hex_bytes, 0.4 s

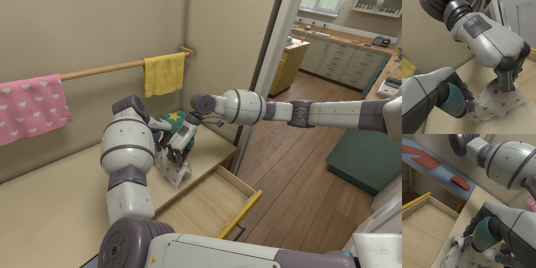R -15 593 568, -1 100 -1, -69 -1 -73, 0, tips 20 47 154, 30 64 155, 4 59 153. L -105 597 652, 0 100 0, -69 0 -72, 0, tips 21 -47 154, 31 -64 155, 6 -61 153. Base. Camera 1526, 7 61 79, 99 -12 0

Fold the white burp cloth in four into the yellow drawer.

856804702800800800FF380080080080080080080080080085D7FA708800800800FFF800800800800800800800800800800800800
